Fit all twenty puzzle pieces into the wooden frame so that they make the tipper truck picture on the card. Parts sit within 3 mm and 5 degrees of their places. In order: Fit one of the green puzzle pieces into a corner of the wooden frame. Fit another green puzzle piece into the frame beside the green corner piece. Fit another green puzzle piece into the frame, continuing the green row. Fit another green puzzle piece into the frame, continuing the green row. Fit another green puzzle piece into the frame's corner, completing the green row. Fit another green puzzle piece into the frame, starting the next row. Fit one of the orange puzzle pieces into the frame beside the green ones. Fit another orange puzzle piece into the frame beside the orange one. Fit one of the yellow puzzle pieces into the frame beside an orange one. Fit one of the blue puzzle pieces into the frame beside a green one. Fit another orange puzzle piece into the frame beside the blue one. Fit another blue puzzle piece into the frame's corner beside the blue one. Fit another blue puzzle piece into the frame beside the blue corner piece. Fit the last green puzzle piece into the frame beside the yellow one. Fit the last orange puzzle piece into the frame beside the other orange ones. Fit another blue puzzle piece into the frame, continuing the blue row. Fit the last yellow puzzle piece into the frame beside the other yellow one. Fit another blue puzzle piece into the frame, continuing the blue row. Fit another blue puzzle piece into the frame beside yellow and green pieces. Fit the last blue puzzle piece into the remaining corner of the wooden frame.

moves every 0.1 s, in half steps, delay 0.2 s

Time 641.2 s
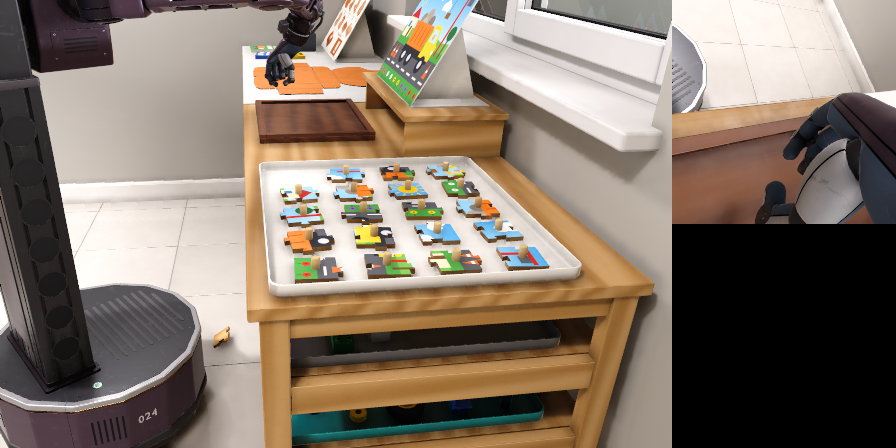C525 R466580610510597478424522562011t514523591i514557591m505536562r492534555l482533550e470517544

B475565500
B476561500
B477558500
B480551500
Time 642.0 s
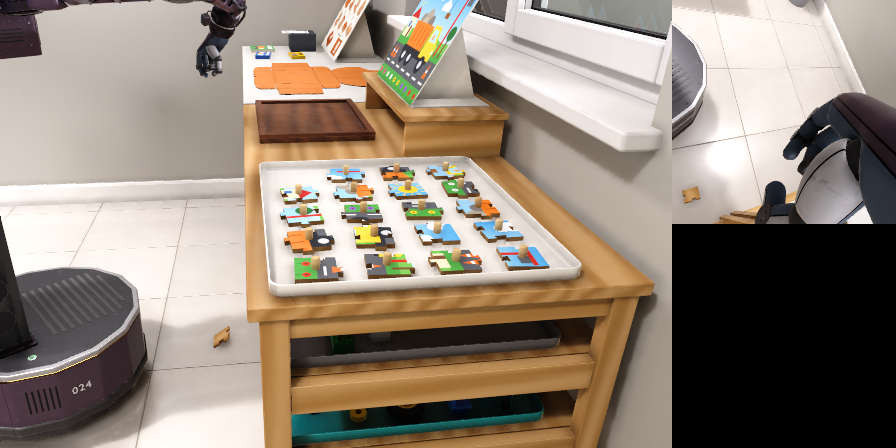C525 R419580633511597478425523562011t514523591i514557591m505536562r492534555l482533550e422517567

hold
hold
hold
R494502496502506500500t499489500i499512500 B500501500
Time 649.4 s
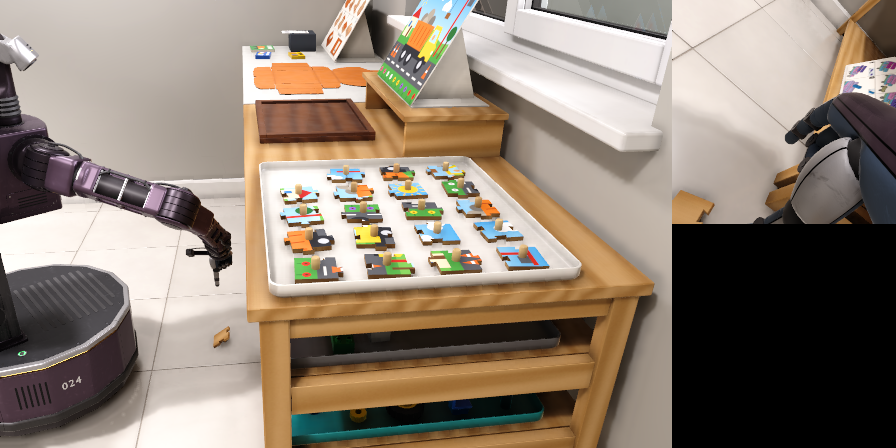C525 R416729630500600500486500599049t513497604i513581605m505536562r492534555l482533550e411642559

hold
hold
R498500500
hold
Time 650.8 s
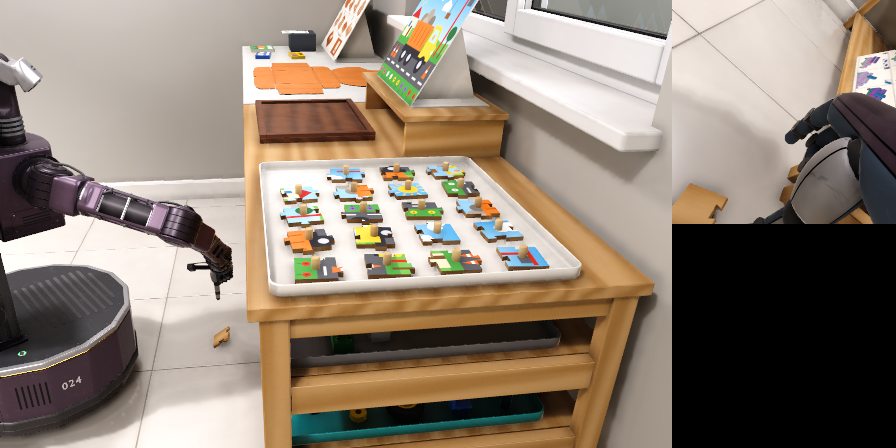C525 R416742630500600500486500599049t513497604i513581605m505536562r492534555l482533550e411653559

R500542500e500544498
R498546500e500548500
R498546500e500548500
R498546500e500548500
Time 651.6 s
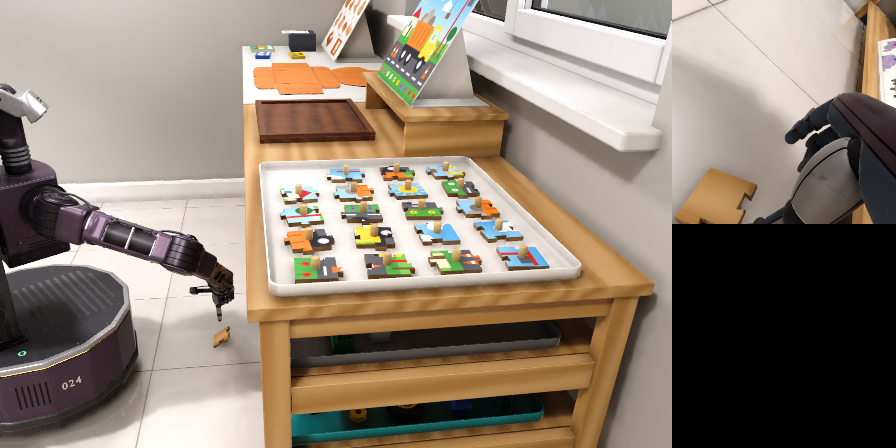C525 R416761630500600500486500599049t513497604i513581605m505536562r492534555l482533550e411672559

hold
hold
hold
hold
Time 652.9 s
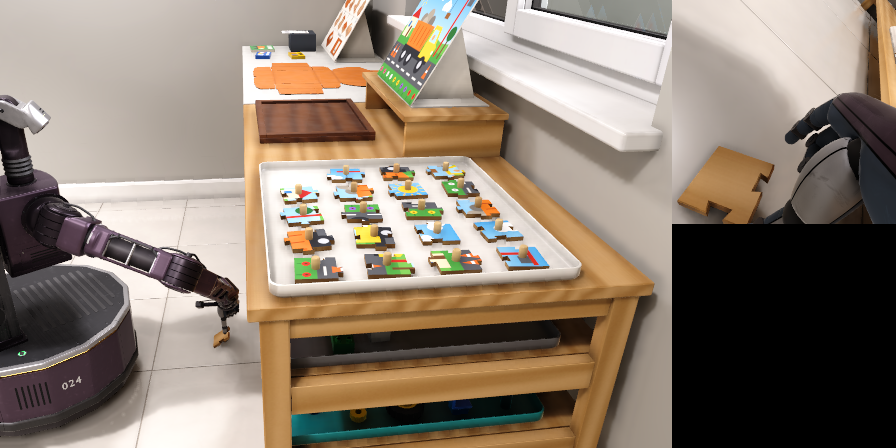C525 R419773631500600500486500599049t513497604i513581605m505536562r492534555l482533550e408687560

R502522500
R500514500
R500506498
hold
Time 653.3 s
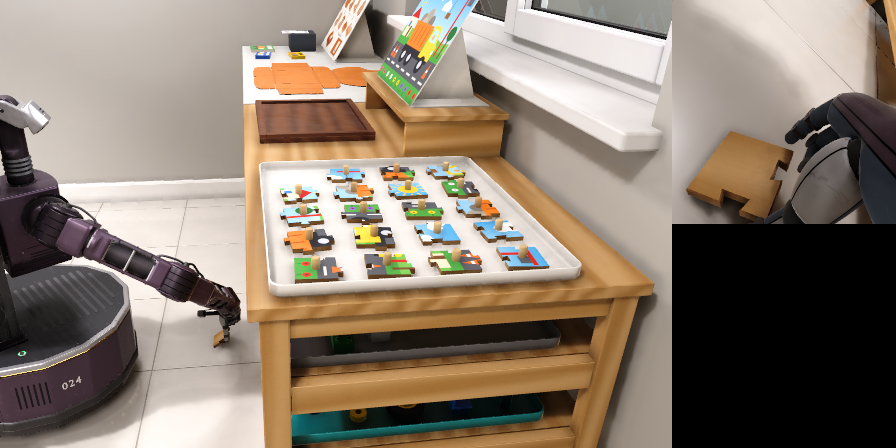C525 R419780631500600500486500599049t513497604i513581605m505536562r492534555l482533550e405693562

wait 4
R502500500
hold
hold
hold
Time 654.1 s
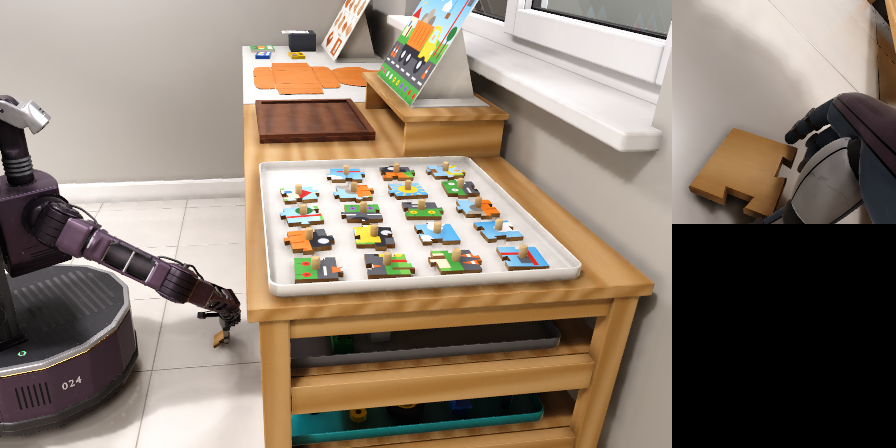C525 R420781631500600500486500599049t513497604i513581605m505536562r492534555l482533550e405694562

Rt500503497i500495494
Rt500505494
R500498500i500496494
Rt500504494i500496494
Rt500505493i500496494
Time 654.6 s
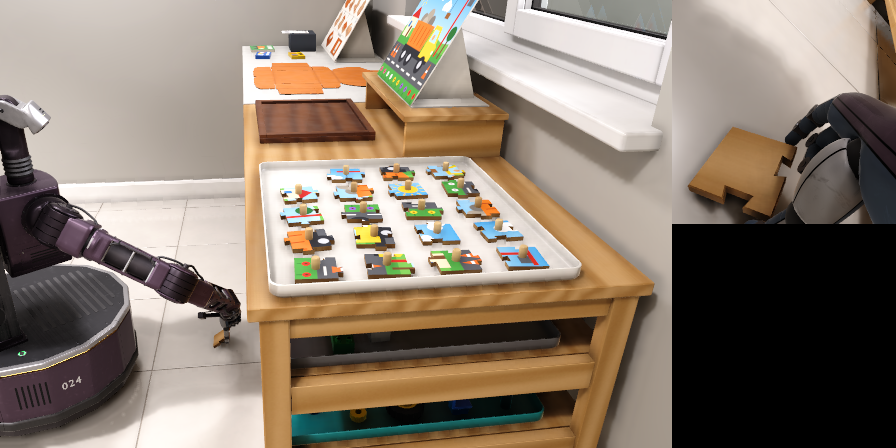C525 R420781631500600500486500599043t513501602i513576601m505536562r492534555l482533550e405694562

Rt500505493i500496494
Rt500503499i500498500
Rt500506499i500494499m500500498r500500498l500500499
Rt500506498i500495499m500501500r499500500l500500501
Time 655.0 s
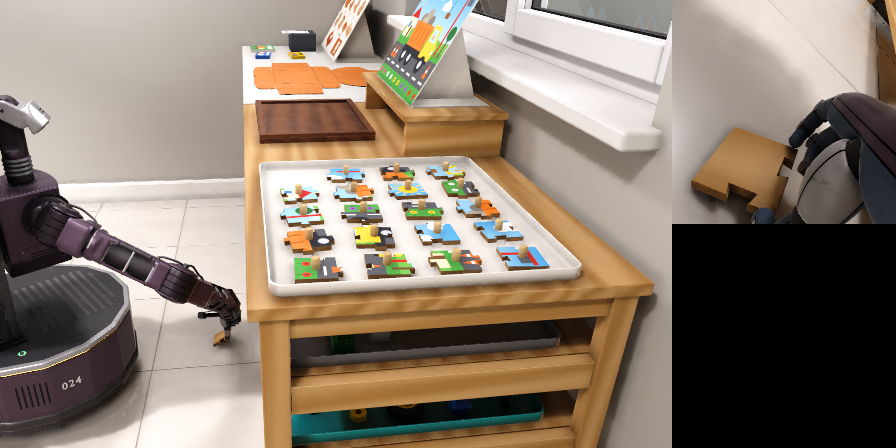C525 R420781631500600500486500599034t513507593i513571593m505536562r492534555l482533550e405694562

Rt500504497i500497498r500500501l500500501
Ri500497499m500500501r500500501l500500501
Rt501504499i501494499
hold
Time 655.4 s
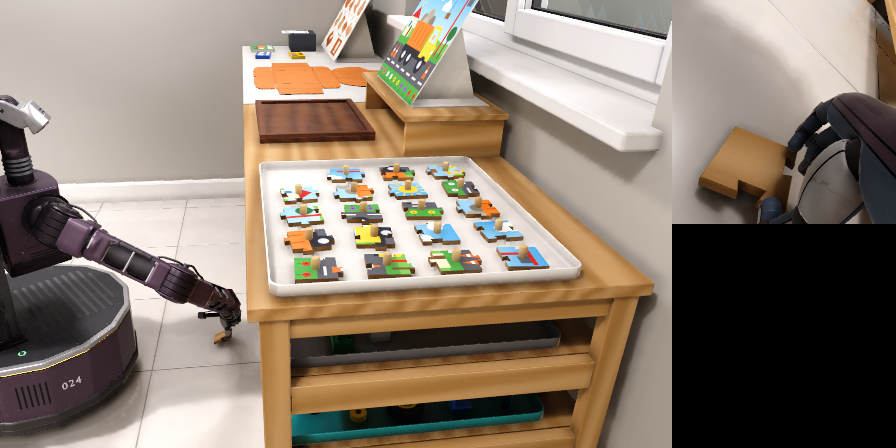C525 R420781631500600500486500599026t513513591i513566592m505537562r491534555l482533550e405694562

Ri501495500
Rt500502500i500495500
Ri500495500
Rt500502500i500495500
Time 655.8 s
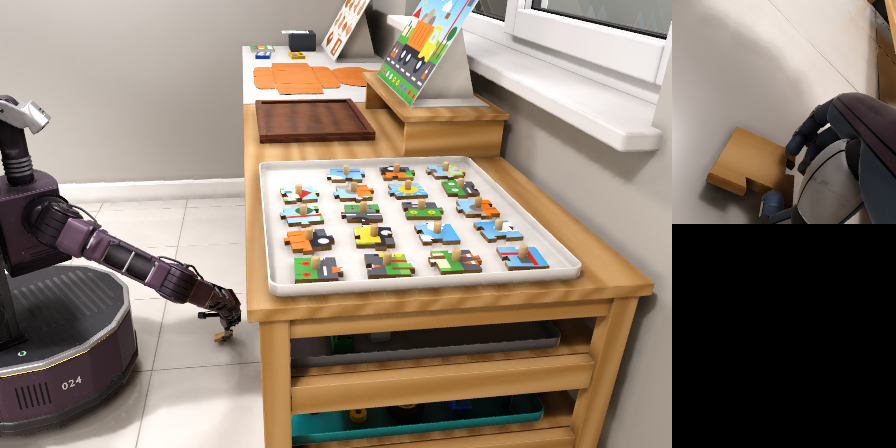C525 R420781631500600500486500599019t514516590i514560591m505536562r492534556l482533550e405694562

Rt501504500i501495500
Rt501504500i501495500
Rt501504500i501495500
Rt500504500i500495500
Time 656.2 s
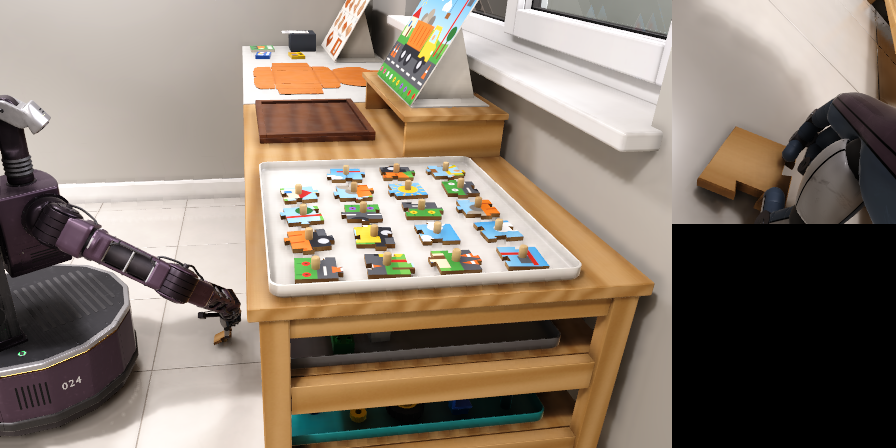C525 R420781631500600500486500599014t514519590i515554592m505536562r492534556l482533550e405694562

Rt500504500i500495500
Rt500504500i500495500
Rt500504500i501495500
Rt500504500i501495500
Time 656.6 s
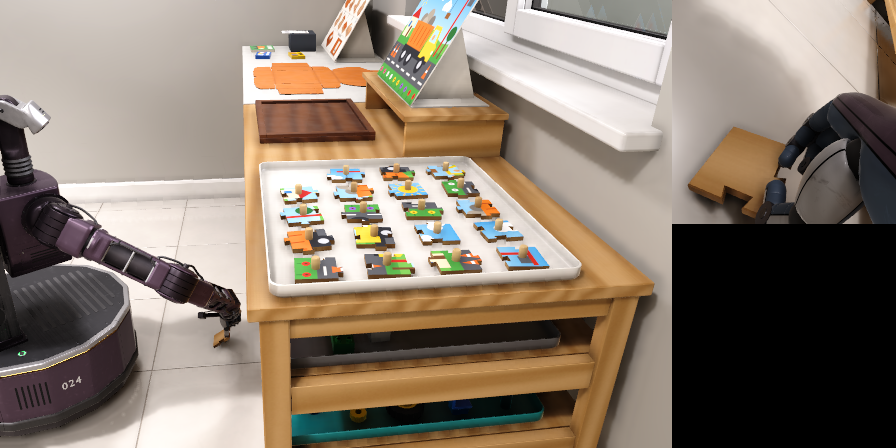C525 R420781631500600500486500599006t514524590i515548592m505536562r492534556l482533550e405694562

Rt500504500
Rt500504500
Rt500505500
Rt500505500
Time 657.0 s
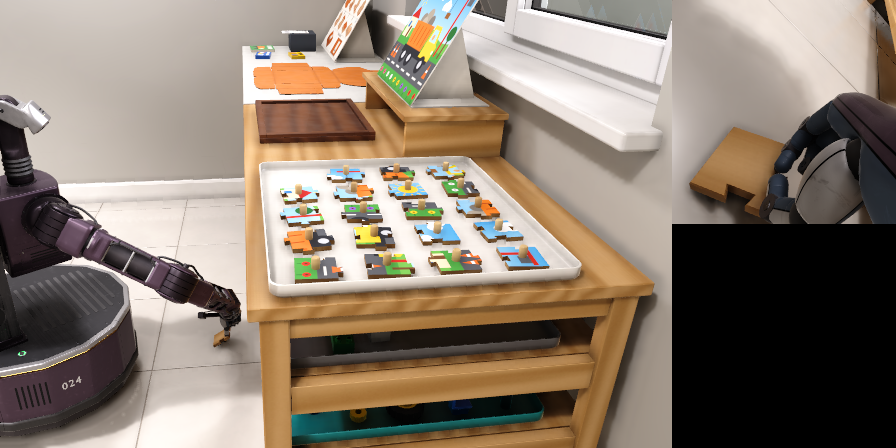C525 R420781631500600500486500599000t515529591i516543592m505536562r492534556l482533550e405694562

Rt500505500
Rt500503499
Rt500502498i500497498m500500499r500500499l500500499
Rm500500498r500500498l500500498
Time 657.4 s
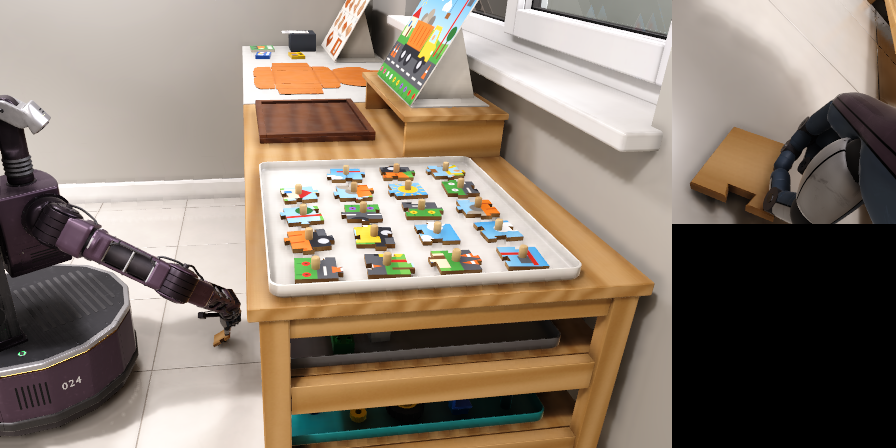C525 R420781631500600500486500599000t514533591i516543592m505536562r492534556l482533550e405694562

Rm500500497r500500497
Rt501502499l501500498
Rm500500498r500500498l501500498
R500496500m500500498r500501498l500501498
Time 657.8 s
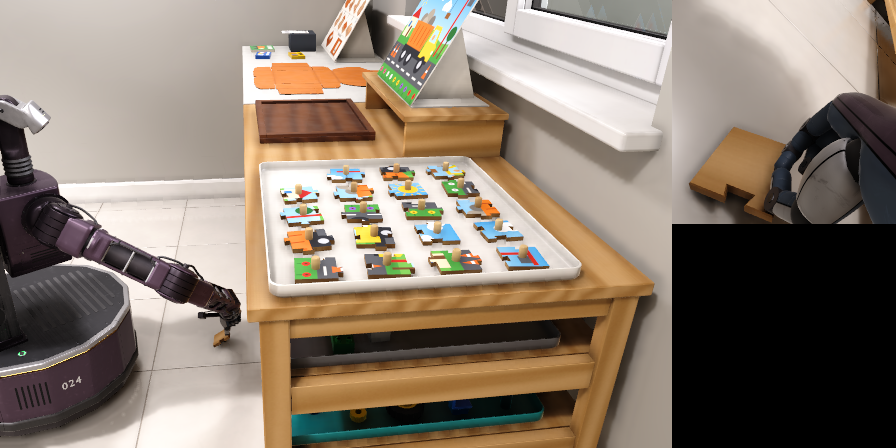C525 R420781631500600500486500599000t514533590i516542592m505536560r492534554l482533549e405694562

R500494500
R500494500t500498502i500502501r500501500
Rt499485507i498517507m500500502r500500502l500500501
Rt498475509i497530509m500501503r500499504l500500502
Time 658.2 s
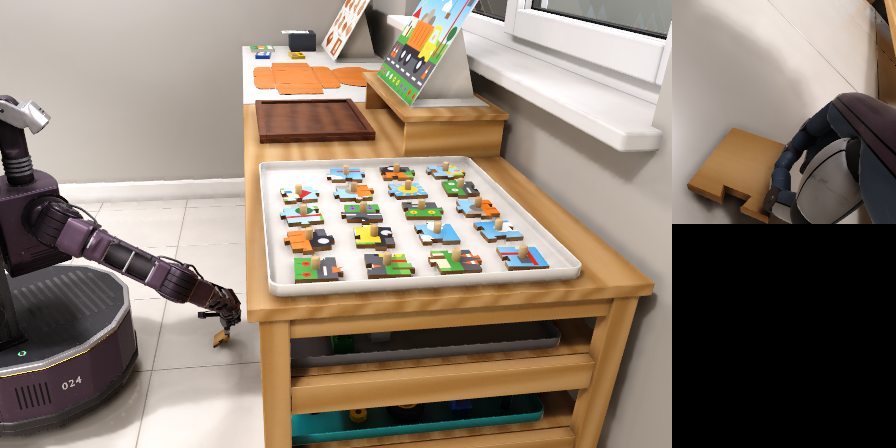C525 R420781631500600500486500599000t515533590i516542592m505537558r492534551l482534546e405694562

Rt498474507i497528506m500501503
Ri498520502m500500503r500500502
Rt500490500l500500501
Rt500495500i500504500
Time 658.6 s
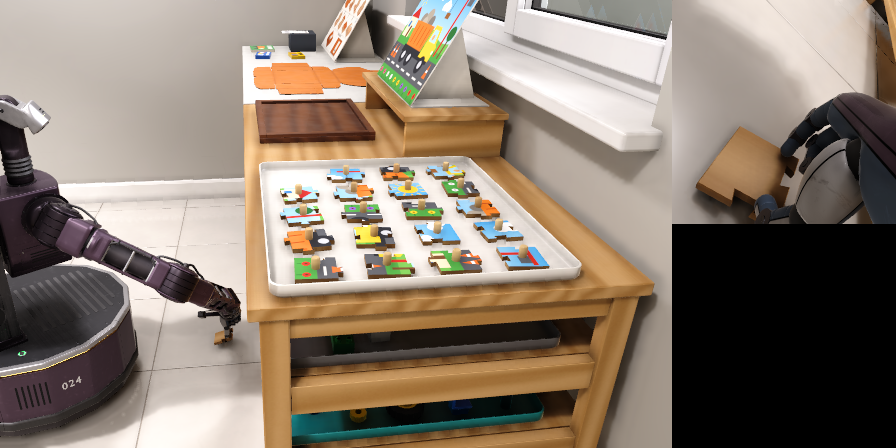C525 R420780631500600500486500599029t513511599i513568601m505537560r492533555l482534548e405693562

Rt499497500
Rt500499500l501499501
hold
hold
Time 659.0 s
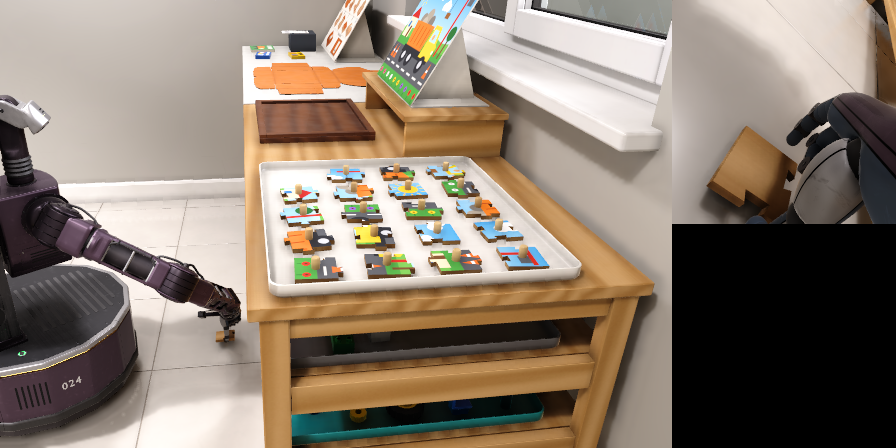C525 R420780631500600500486500599043t512501600i512577601m505537562r492534555l482534549e405694562

hold
hold
hold
hold
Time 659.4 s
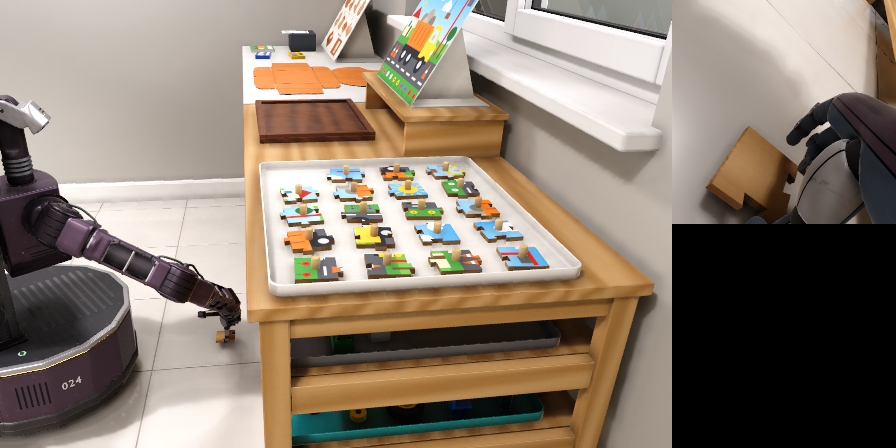C525 R420780631500600500486500599043t513501600i513577601m505537562r492534555l482533550e405694562

hold
hold
hold
hold
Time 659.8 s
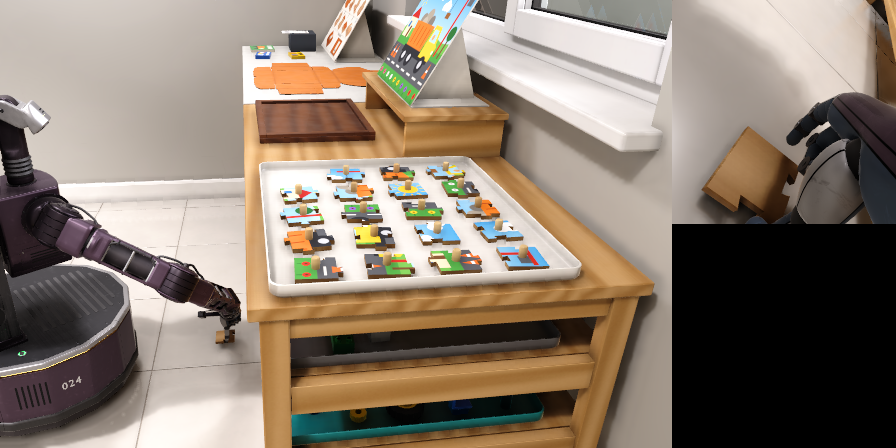C525 R420780631500600500486500599043t513501600i513577601m505537562r492534555l482533550e405694562

hold
hold
hold
hold
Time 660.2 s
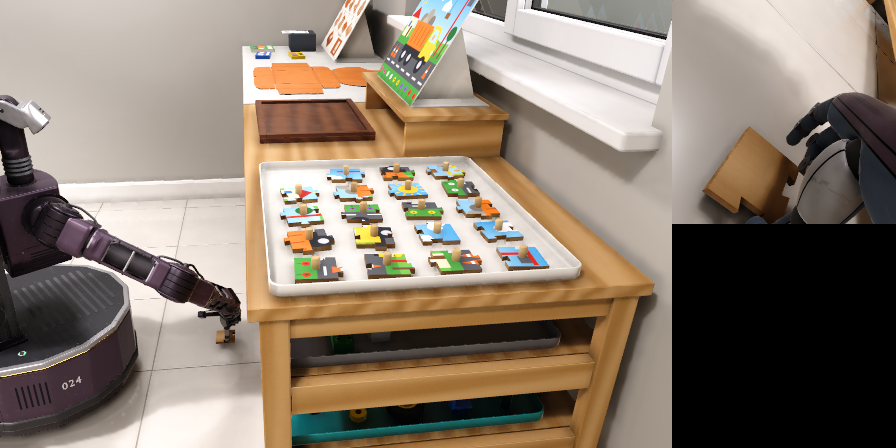C525 R420780631500600500486500599043t513501600i513577601m505537562r492534555l482533550e405694562

hold
hold
hold
hold
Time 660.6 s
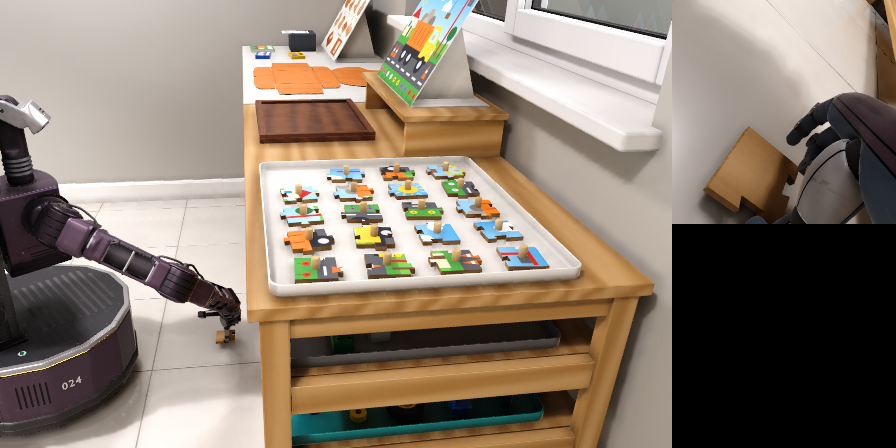C525 R420780631500600500486500599043t513501600i513577601m505537562r492534555l482533550e405694562

hold
R508500501
R518504501500502500500
R520510501
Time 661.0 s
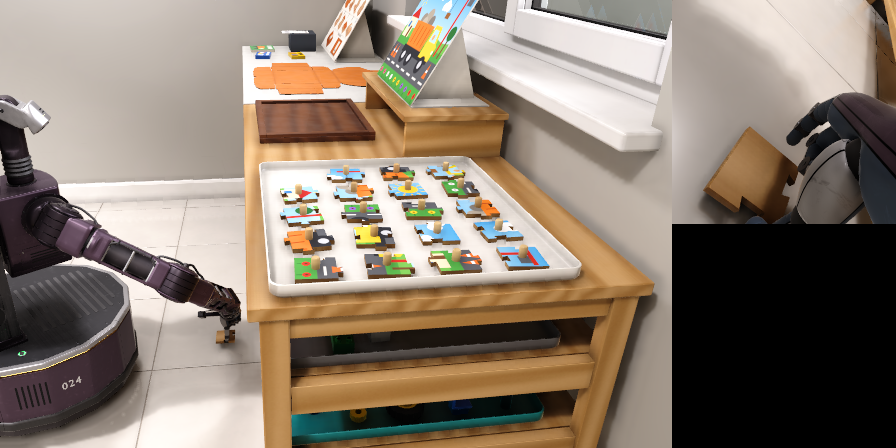C525 R420780631500600500486500599043t513501600i513577601m505537562r492534555l482533550e405694562

R516516501
R508520501
R502520498
R498514500
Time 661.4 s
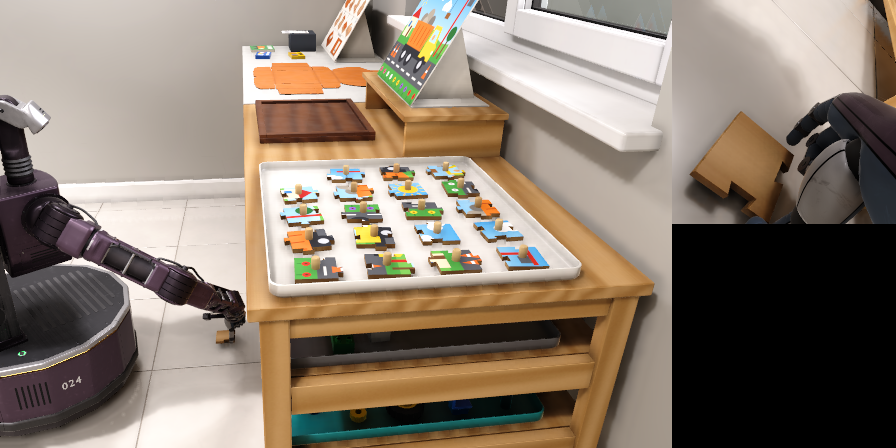C525 R424783631500600500487500599043t513501600i513577601m505537562r492534555l482533550e403696564

R500508500
hold
hold
hold
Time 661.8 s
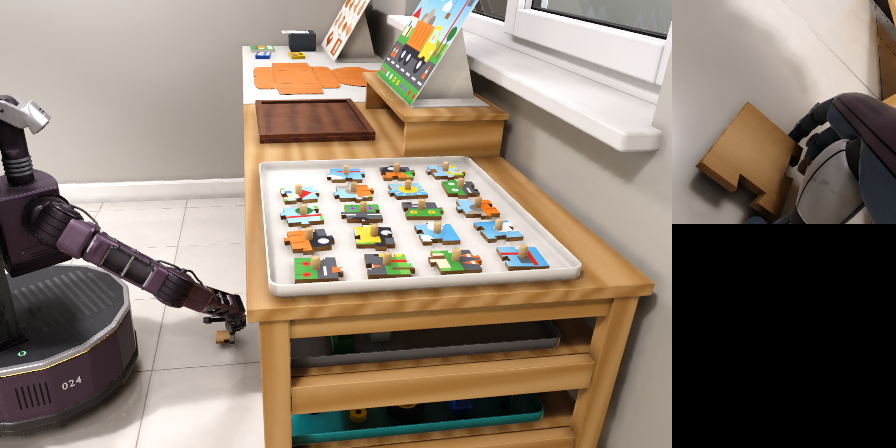C525 R424786631500600500487500599043t513501600i513577601m505537562r492534555l482533550e401699566

Rt500505494i500495494
hold
Rt500504494i500496494
Rt500501502i500499502
Rt500503504i501496503m500500498r500500498l500500499
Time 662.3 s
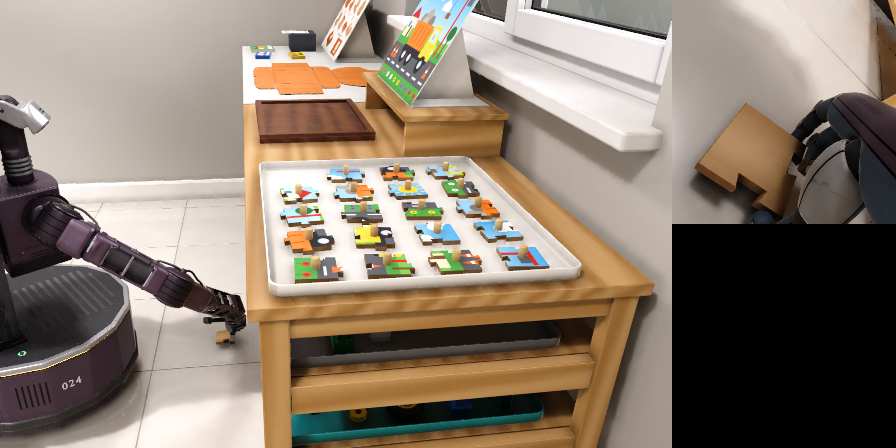C525 R424786631500600500487500599038t513505595i513574595m505537562r492534555l482533550e401699566

Rt500503503m500500497l500500498
Rt500505499i500494498r500500497
Rm500500497l500500498
Ri500495498r500500498l500500498
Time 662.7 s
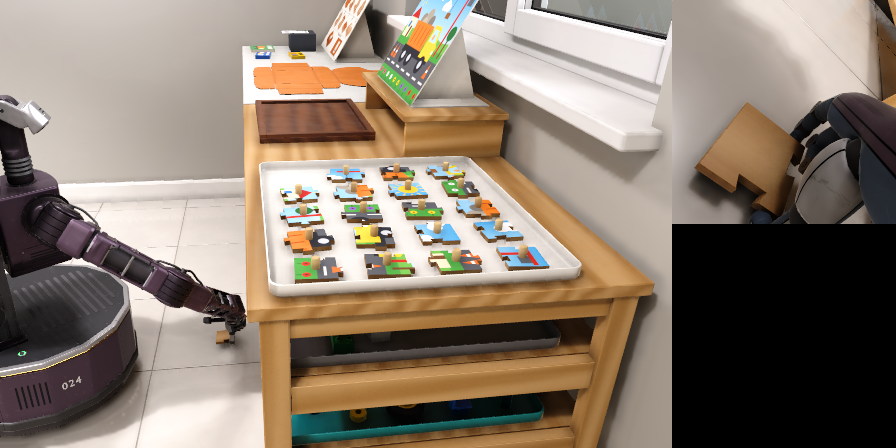C525 R424786631500600500487500599038t513505597i513574598m505537560r492534554l482533548e401699566

Rm500500497r500500498
Rl500501498
R500498500502500498500
R500496500502498494500
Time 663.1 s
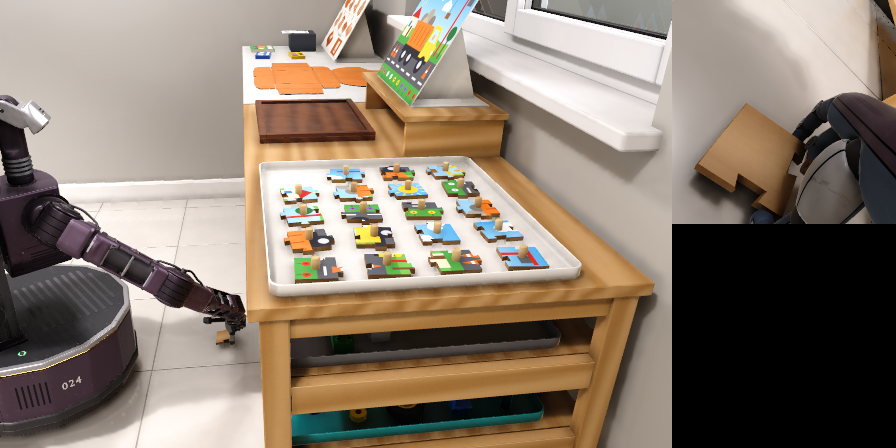C525 R424786631500600500487500599037t513505596i512573596m505537557r492534551l482533546e401699566

R498492500501494488500r500501499
R496486500501490482500
R494480500503488478500e517470483
R494478500506486474500e519464485
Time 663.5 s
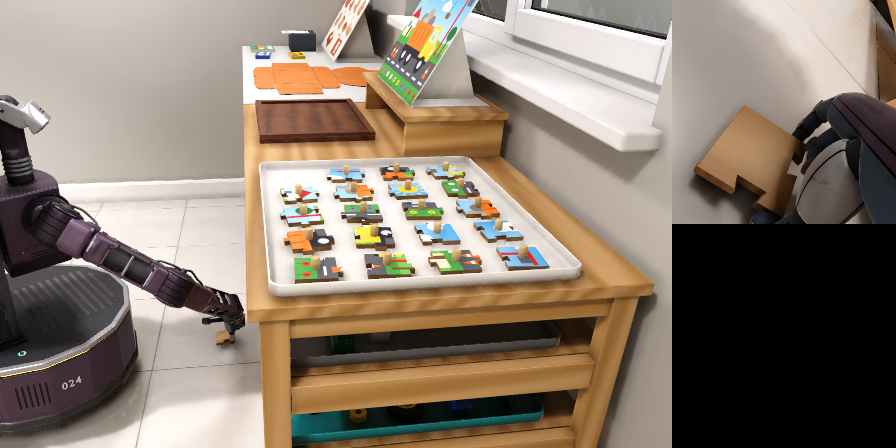C525 R424785631505600501484500599037t512505596i512573596m505537556r492534550l482534545e402699565

R494478498508484470500e521462489
R490480499508482468500
R490482499510482471500
R492482499510482471500
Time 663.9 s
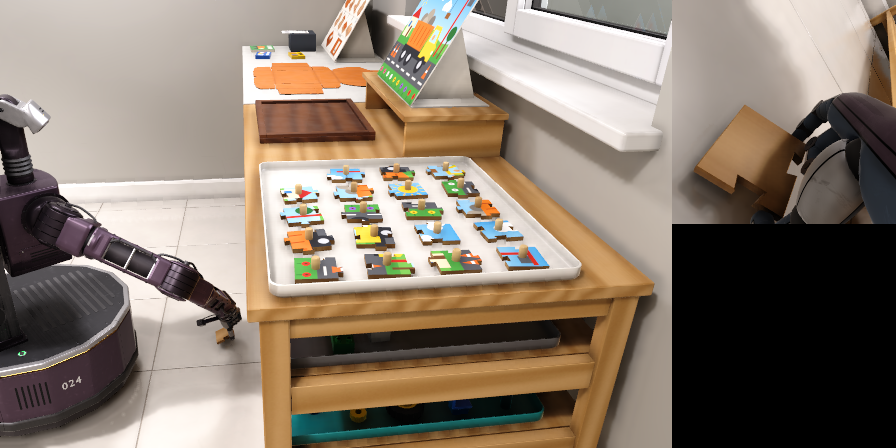C525 R423781631524597507475500597037t512505596i512573596m505537556r492535550l482534545e406692562

R492486496510482471500
R494488496510484469500e506484506
R492496496510484473500e497508484
R494498496510484475500e494520474
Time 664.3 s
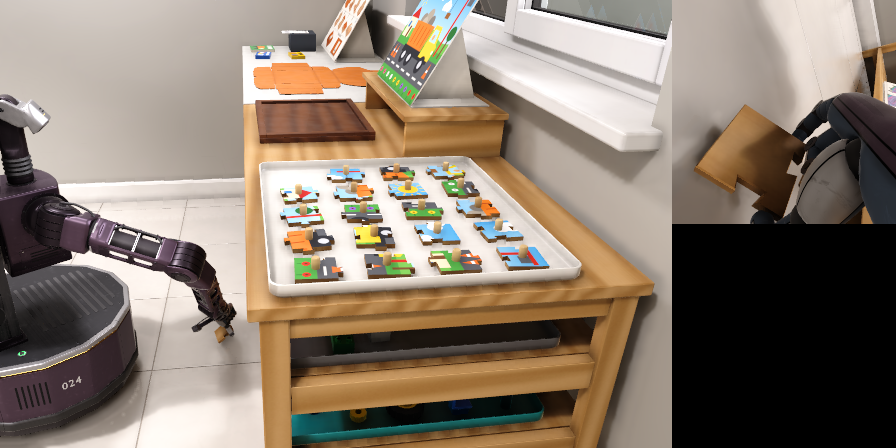C525 R422777631542589518462499593037t512505596i513573596m505537556r492535550l482534545e410681567

R496498498511486479500
R496500498509490483500e493520478
R496500500507492488500
hold
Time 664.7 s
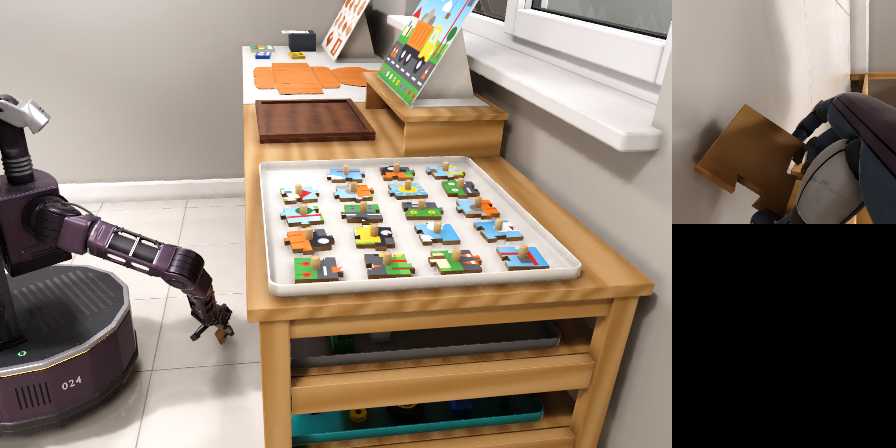C525 R422777631554579529453500588037t513505596i513573596m505537556r492535550l482534545e409684563

hold
R500498500500500498500
hold
hold
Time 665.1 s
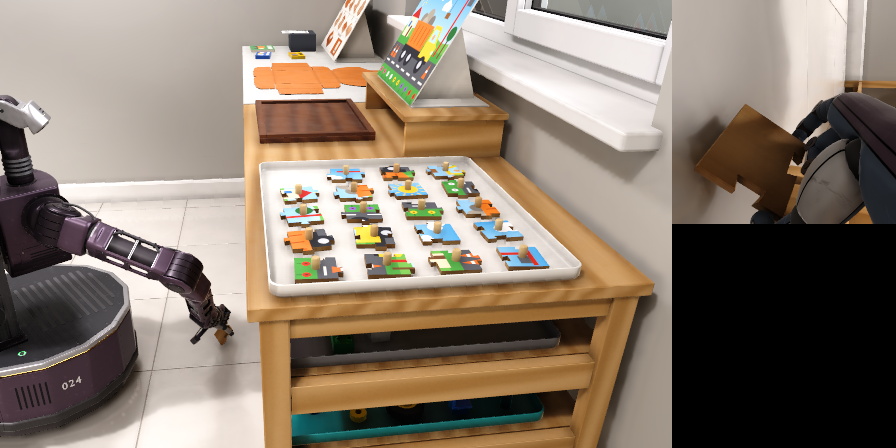C525 R421777631556577532451500587037t513505596i513573596m505537556r492535550l482534545e409686561

hold
R500498502502500496500e496508494
R502500502505498488500e493516490
R504502502511496481500
R504504502516492473500
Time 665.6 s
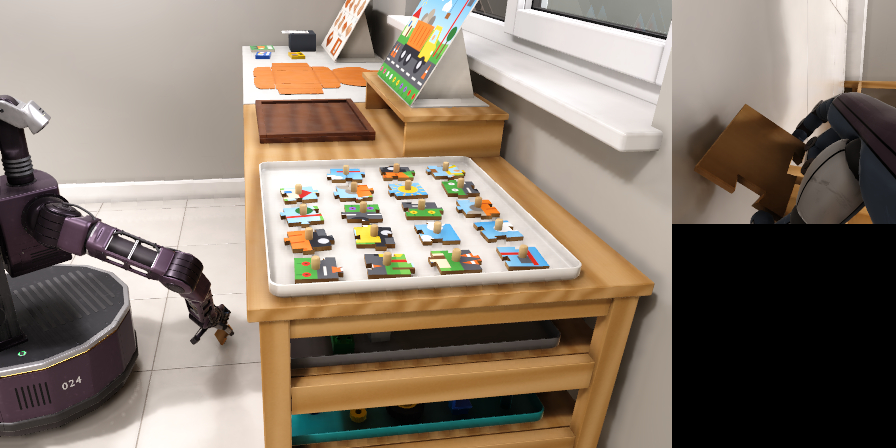C525 R421777631557576532451500587037t513505596i513573596m505537556r492535550l482534545e409686561

R504506502518492469500
R506506502518492469500
R504506502518492471500
R504506502518492475500
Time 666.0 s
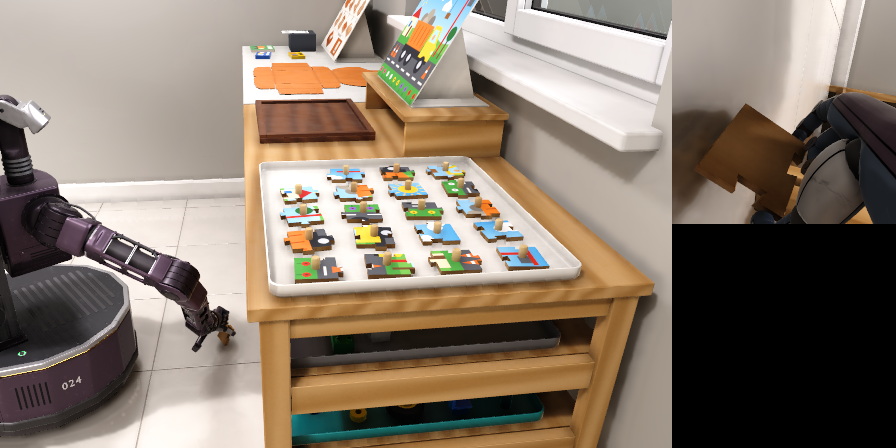C525 R423777632567562541447500585037t513505596i513573596m505537556r492535550l482534545e406691560

R502506504513494481500
R502504502509498487500
R498502500504498492500
R498502498
